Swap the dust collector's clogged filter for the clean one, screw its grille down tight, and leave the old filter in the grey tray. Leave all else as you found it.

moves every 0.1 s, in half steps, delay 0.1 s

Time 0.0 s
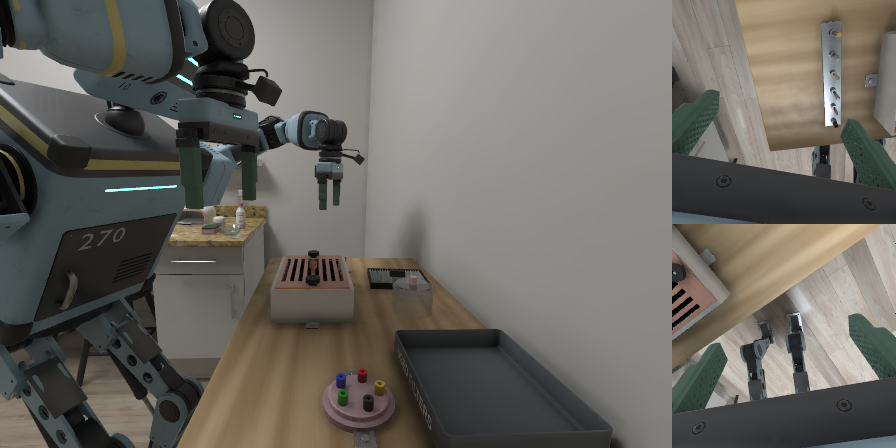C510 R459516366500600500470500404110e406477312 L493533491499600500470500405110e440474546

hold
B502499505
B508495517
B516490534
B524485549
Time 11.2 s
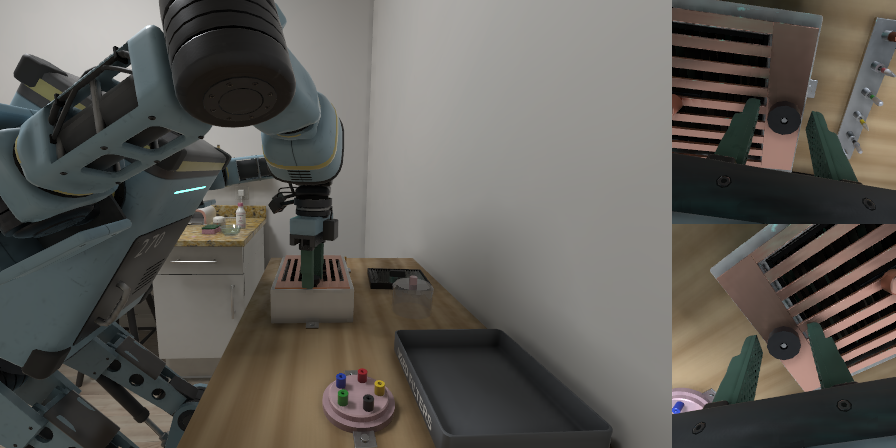C510 R487557399500600500526500597042e475479325 L485558445500600500503500600043e465499519

hold
R500500500500500500473 L500500500500500500472
hold
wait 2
R500500500500474500500 L500500500500474500500
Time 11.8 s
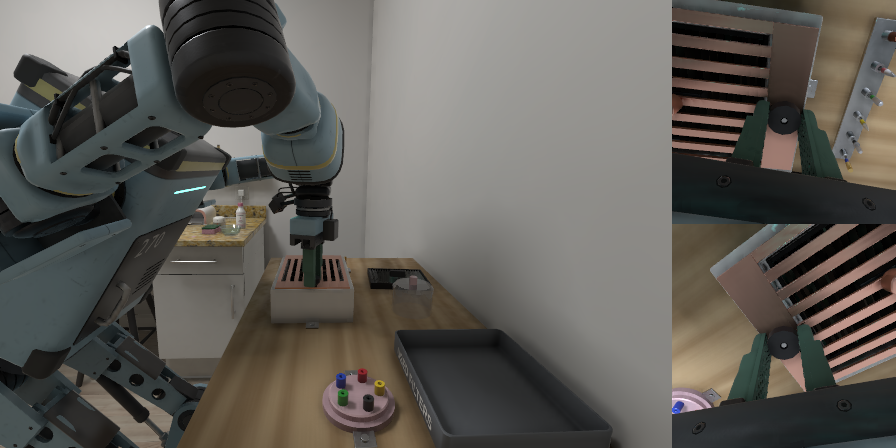C510 R487557399500600500526500597025e475479325 L485558445500600500503500600027e465499519

R500500500500430500500 L500500500500430500500
R500500500500398500500e504516495 L500500500498398499500e500490500
R500500500500388500500 L500500500498388499500
R500500500500388500500 L500500500498388499500e498490499
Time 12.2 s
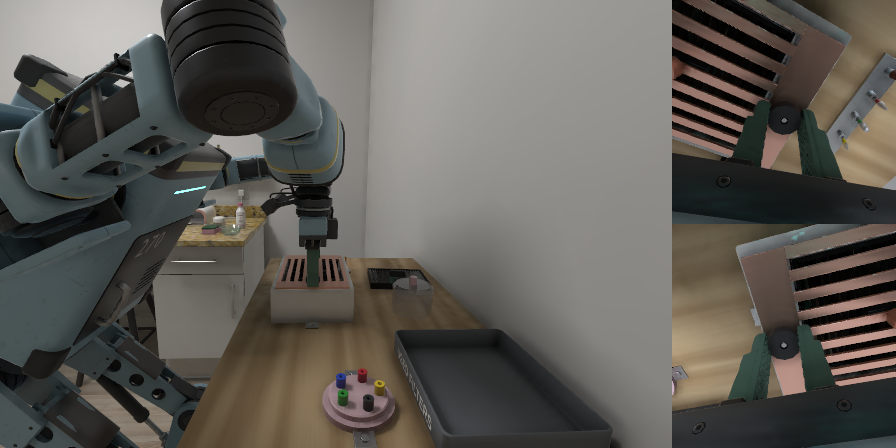C510 R487557399500600500482500598025e476481324 L485558445500600500460500592027e465498519

R500500500500386500500 L501500498498388499500
R500500500500384500500e504516495 L501500498498386499500e499490502
R500500500500386500500 L501500498496386498500
R500500500500388500500 L501500498496386498500e496484498
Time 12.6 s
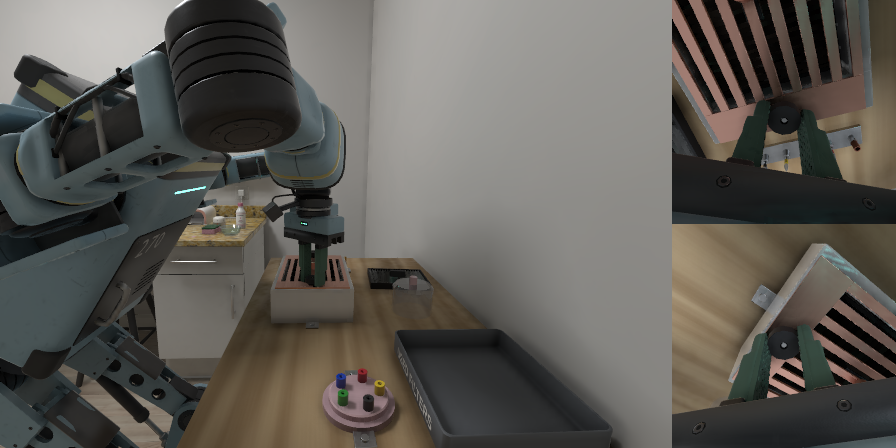C510 R487557399500600500415500553025e477486323 L485558445500600501405499533027e465496519

R500500500500386500500 L501500498499386497500
R500500500500386500500e503514497 L501500498499386497500
R500500500500386500500 L501500498499386497500
R500500500500386500500e502512496 L503500499499386497500e499486497
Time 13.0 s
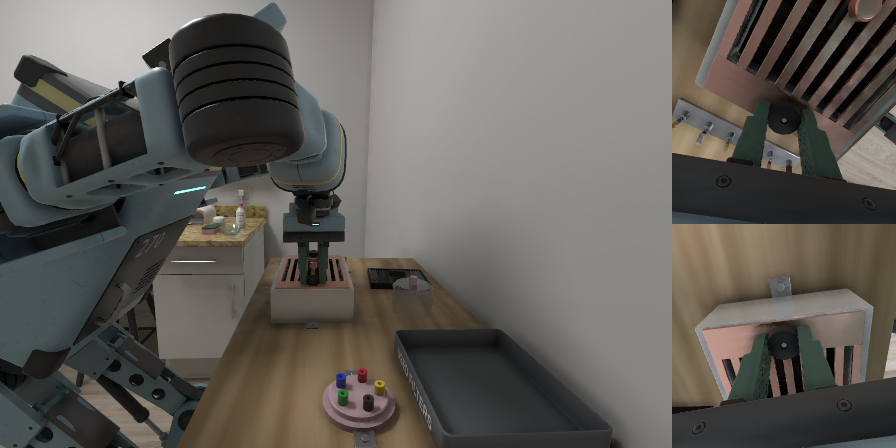C510 R487557399500600500404500472025e478489322 L484558445500600500413500451027e464494519

R500500500502386501500 L503500499498386499500
R500500500502388501500 L503500499498388499500e497484497
R500502500500386500500 L503500499498386499500
R500502500500386500500e501510498 L503500499499386497500e497482497
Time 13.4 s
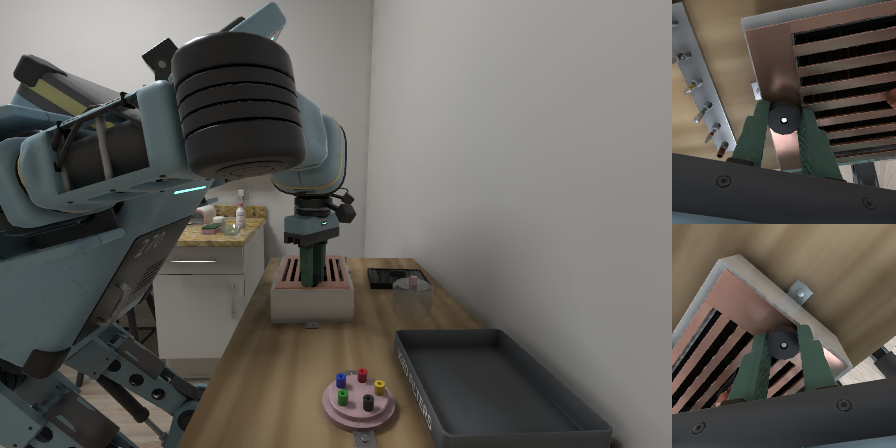C510 R487557399500600500456500410025e479493322 L484557445500600500477500403027e464491518

R500502500500386500500 L503500499499386497500
R500502500500386500500 L502500501498386499500e494480498
R500502500500386500500 L502500501498386499500
R500502500500386500500e502510501 L502500501498386499500
